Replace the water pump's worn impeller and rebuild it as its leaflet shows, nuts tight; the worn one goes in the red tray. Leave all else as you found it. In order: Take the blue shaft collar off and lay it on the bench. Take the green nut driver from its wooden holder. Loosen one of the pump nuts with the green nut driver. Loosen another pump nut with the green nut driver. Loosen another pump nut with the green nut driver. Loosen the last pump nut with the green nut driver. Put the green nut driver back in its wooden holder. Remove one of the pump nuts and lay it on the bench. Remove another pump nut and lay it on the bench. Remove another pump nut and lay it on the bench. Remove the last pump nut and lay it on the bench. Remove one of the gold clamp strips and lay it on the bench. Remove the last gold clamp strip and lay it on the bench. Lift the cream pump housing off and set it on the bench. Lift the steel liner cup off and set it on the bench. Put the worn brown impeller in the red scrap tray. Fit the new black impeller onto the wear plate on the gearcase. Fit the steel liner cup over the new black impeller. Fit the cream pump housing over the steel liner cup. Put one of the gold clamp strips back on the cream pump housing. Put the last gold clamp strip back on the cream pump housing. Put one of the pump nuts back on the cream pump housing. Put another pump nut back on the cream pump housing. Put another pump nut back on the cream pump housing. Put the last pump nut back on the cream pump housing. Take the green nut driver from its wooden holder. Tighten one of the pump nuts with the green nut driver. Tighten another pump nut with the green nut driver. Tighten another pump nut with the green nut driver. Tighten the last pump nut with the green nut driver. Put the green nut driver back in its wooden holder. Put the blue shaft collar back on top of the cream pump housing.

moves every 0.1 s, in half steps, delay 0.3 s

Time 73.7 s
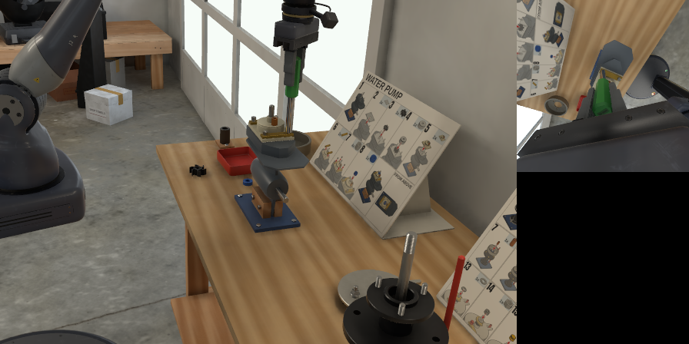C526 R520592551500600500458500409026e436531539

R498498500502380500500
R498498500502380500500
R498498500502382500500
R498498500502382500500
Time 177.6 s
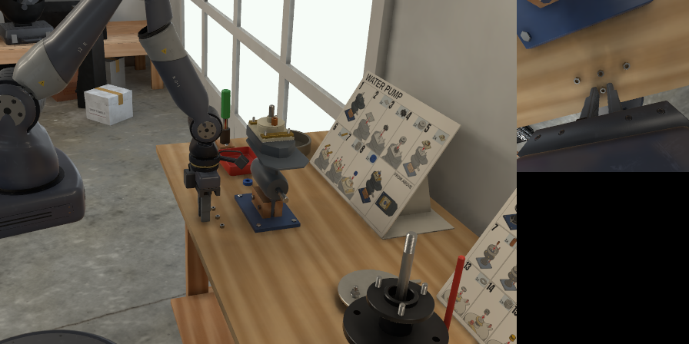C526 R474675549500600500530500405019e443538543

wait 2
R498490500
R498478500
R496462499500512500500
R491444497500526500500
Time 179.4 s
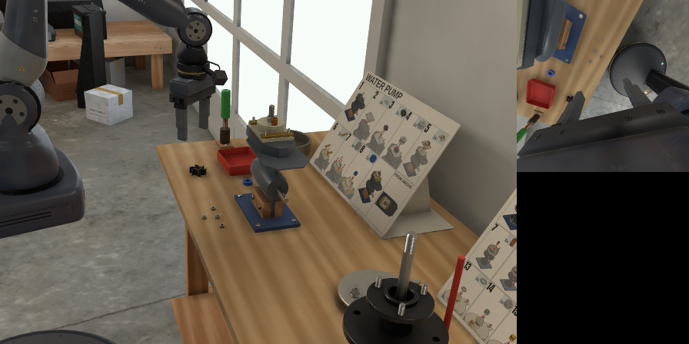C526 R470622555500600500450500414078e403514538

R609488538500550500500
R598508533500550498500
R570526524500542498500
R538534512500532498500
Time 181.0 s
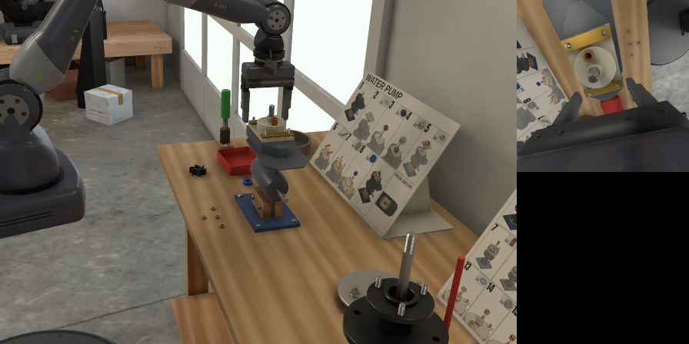C526 R507621569500600500405500469084e432529547

R500498498500500500460
R498498498500500500490
R498498498500500500490
R498498498500500500490
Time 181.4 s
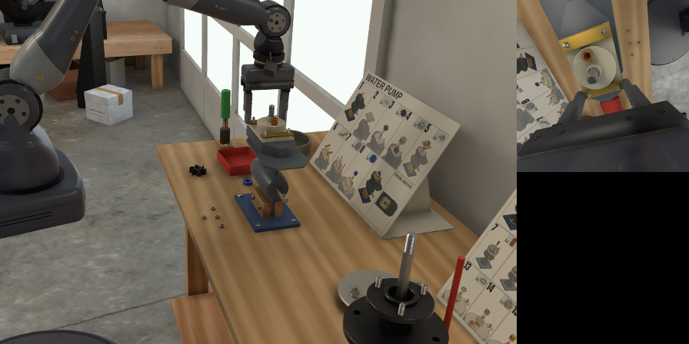C526 R507622569500600500405500469072e433529547

hold
R500498500
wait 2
R498492498
R498484498
R498472498
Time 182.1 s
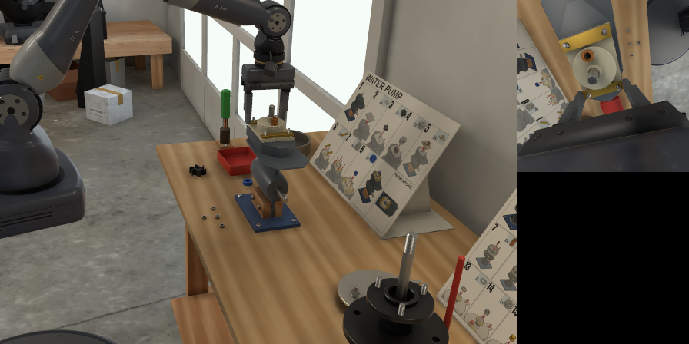C526 R507622569499600500405499469071e433530547

R496466499500498500500
R479470497500484500500
R457480497500466500500
R425502499502448500500
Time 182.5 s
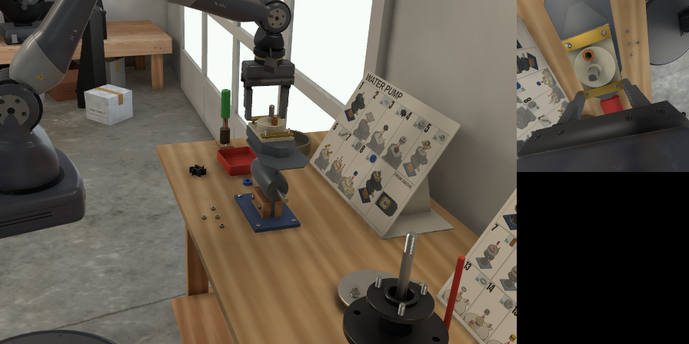C526 R507619569500600500405500469071e432529547

R405524502502438500500
R404552507500434500500
R411574512500432502500
R430592517500434502500
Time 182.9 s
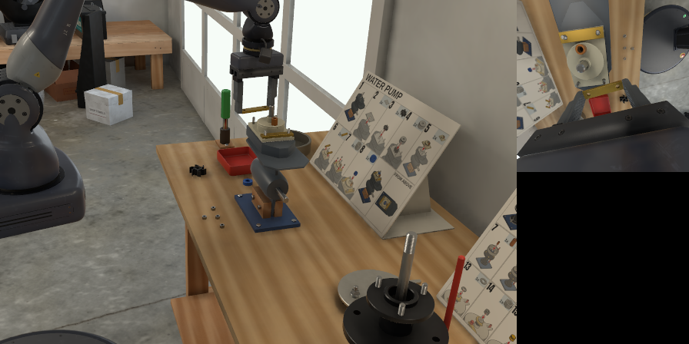C526 R498615569500600500415500448071e424523546

R448602518500434500500
R467610519500434500500
R479612519502432502500
R488614516502432502500
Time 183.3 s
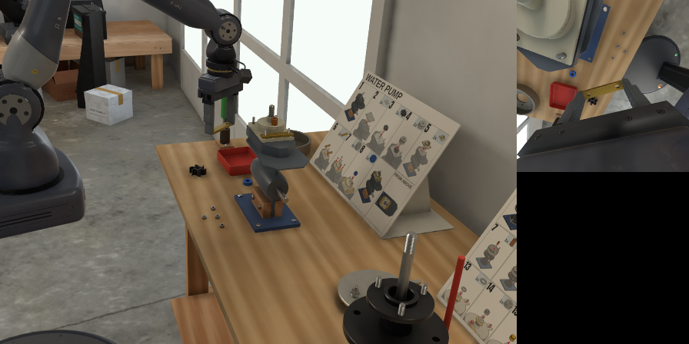C526 R480630572500600500450500413071e417520547

R496610511502436500500
R499596506502444500500
R500576502500456498500
R500548500500476498500
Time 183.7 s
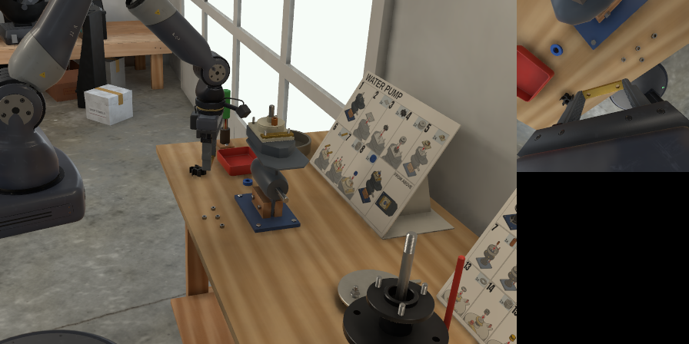C526 R475655576499600500499500400071e429529555

R498530500
R498516498
R500512498
R500506498
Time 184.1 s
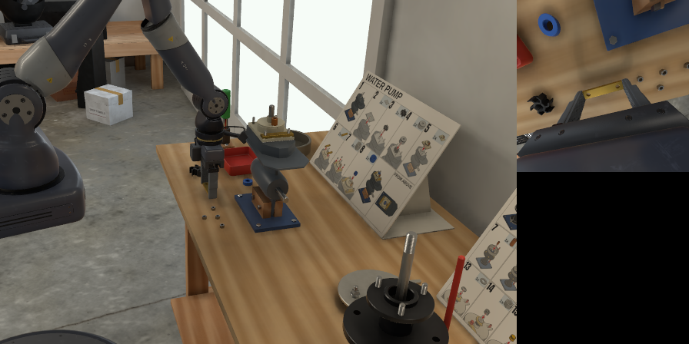C526 R475673577500600500531500405071e439539560

hold
hold
R498500498502500500513
hold
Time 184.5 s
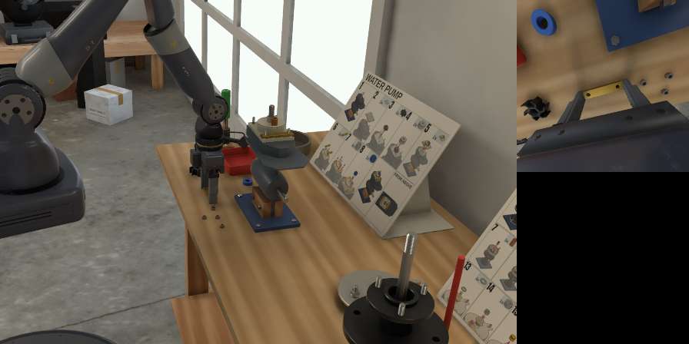C526 R475675577500600500531500405071e440541561

R500498500
R500498500
hold
hold
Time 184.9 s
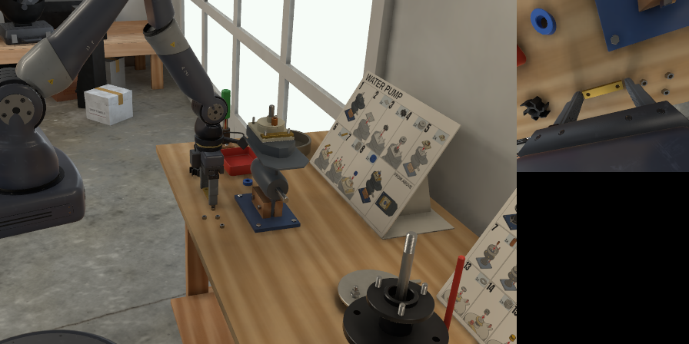C526 R475676577500600500531500405084e440541561

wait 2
R498490498
R498480498500502500500
R500462498500512500500
R502442498500526500500
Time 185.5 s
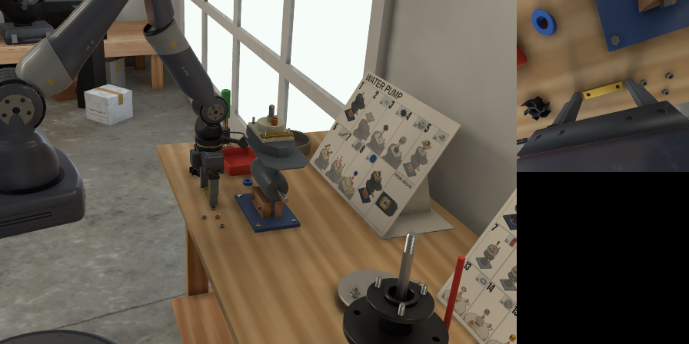C526 R475675577500600500531500405084e440541561

R504418497500538500500
R507396495500546500500
R513384490498550500500
R516384485498550502500
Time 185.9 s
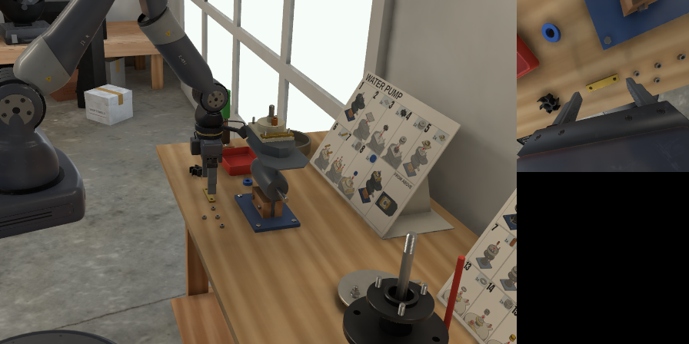C526 R475666577500600500518500402084e436536558

R524384482500552502500
R531384477500552500500
R538388472500550500500
R547392466500552500500
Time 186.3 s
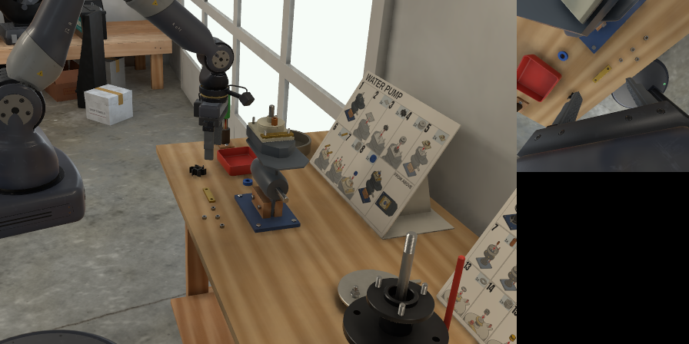C526 R478641575500600500481500402084e423524551

R556404459498550500500
R567414451498550500500
R578440443500550500500
R584470439500550500500
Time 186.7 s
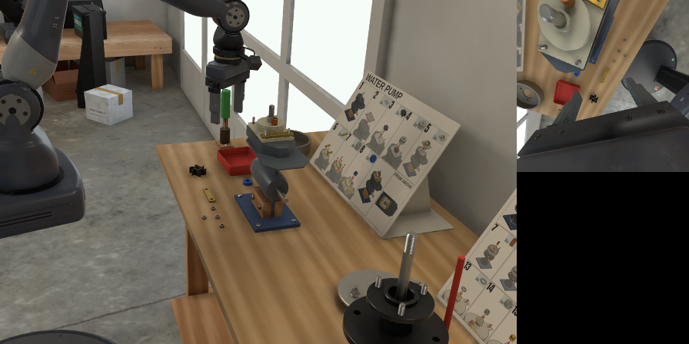C526 R486620570500600501449501414084e416519545

R582508441498550500500
R573538448498548500500
R551552464500542498500
R527548480500532498500
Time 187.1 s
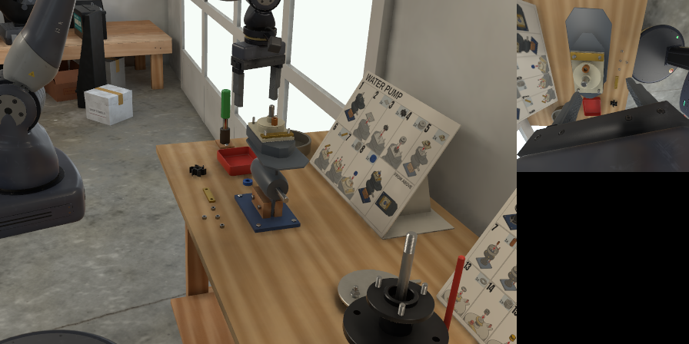C526 R504606556500600500418500443084e423522541

R509530491500518498500
R501510496
hold
hold
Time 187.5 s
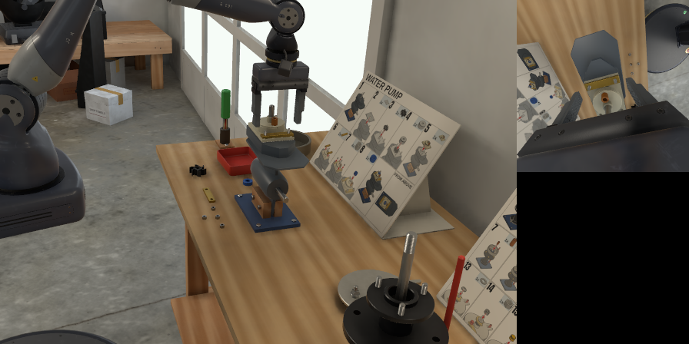C526 R514616550500600500405500468084e434529539

R498510500
R500522500500500500500
R500522498
R500514498
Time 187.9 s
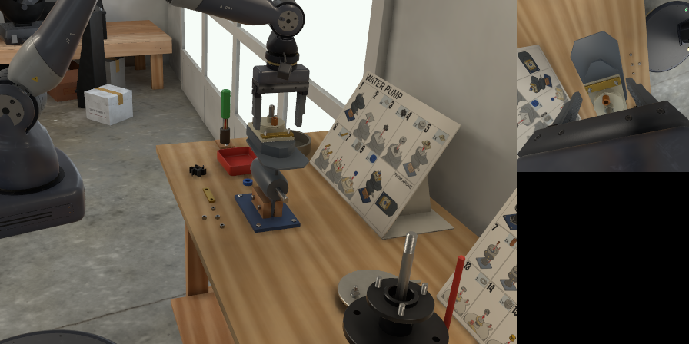C526 R514617549500600500405500469084e434529539

R498508498
R498506500500500500460
R498502500500500500460
R498500500500500500460
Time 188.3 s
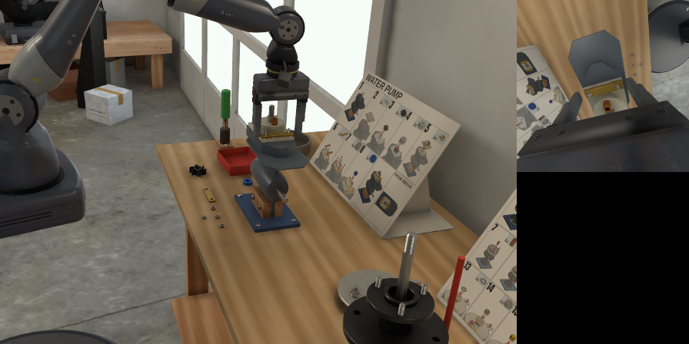C526 R514621549500600500405500469084e436531539

R498498498500500500460
R498498498500500500490
R498498498500500500490
R498498500500500500490
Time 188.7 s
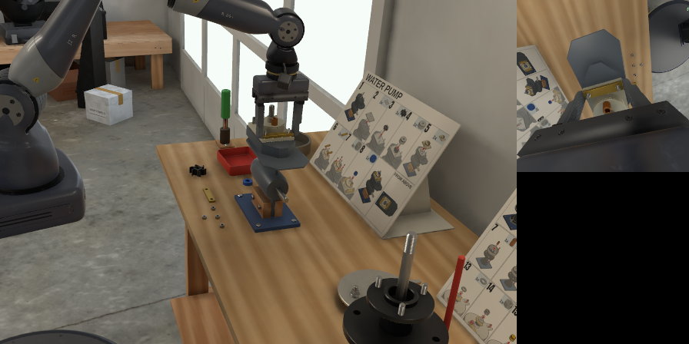C526 R514622549500600500405500469071e436531539

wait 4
R500492498
R500484498
R498472498
R496462501500498498500
R486446500500488500500
R469438499500474500500
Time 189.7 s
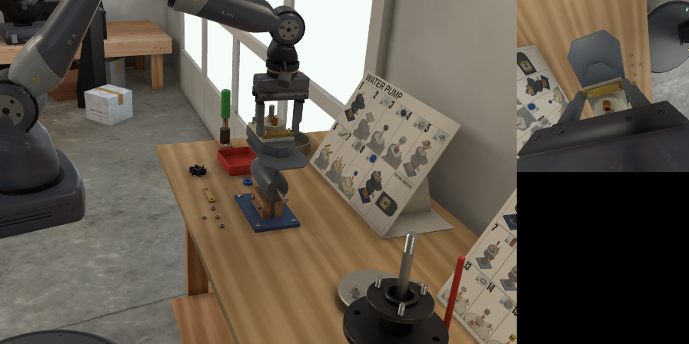C526 R514620549500600500405500469071e436531539

R437446498500462500500
R405468498500454500500
R383498502500450502500
R376524507500448502500
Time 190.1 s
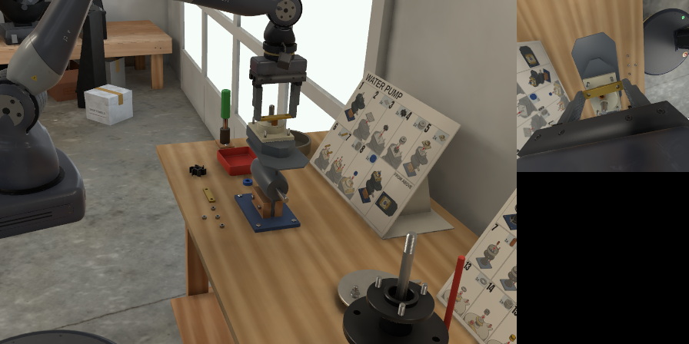C526 R511610549500600500408500460071e430526538

R381546514500448502500
R388562519502450502500
R399576526502450502500
R414586531500450500500
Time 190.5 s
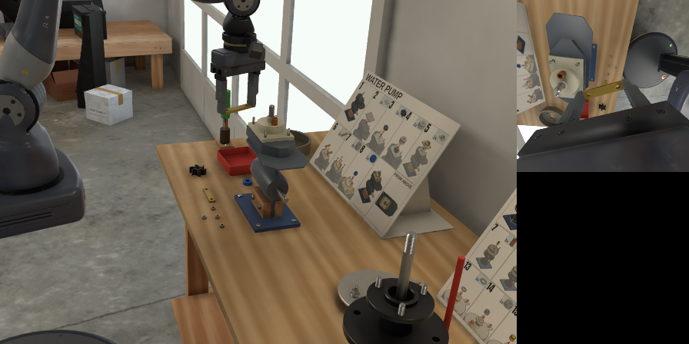C526 R488609550500600500429500430071e411516537

R431596539500450500500
R450604546500450502500
R475612550500450502500
R498612553502450500500
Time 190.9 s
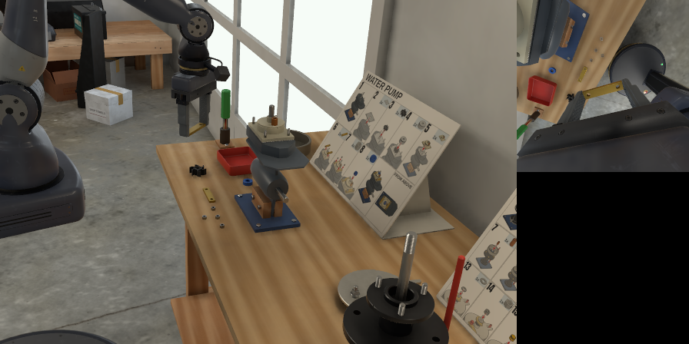C526 R466625556500600500460500408071e402514538

R520612552502448500500
R532608548502450500500
R530598534502458500500
R521576519502470500500
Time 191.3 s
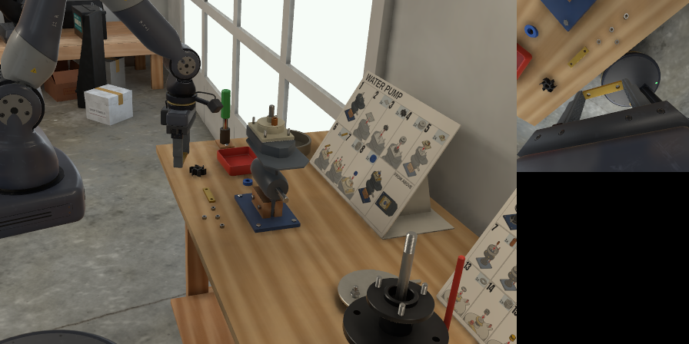C526 R460649566500600499497499400071e416520548

R513550506502482500500
R504530501
R500518500
R500512498
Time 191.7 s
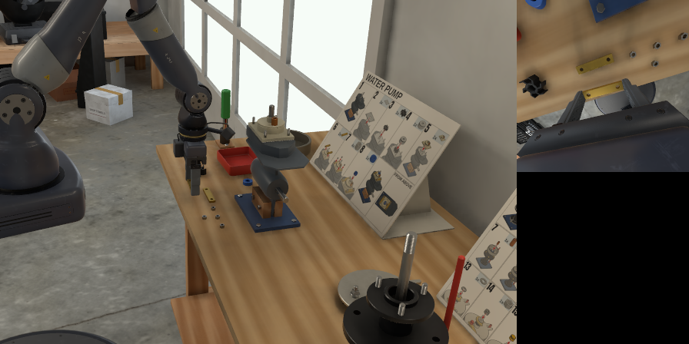C526 R466670574499600500528500404071e434534559

R500506498
hold
hold
R500500500500500500513
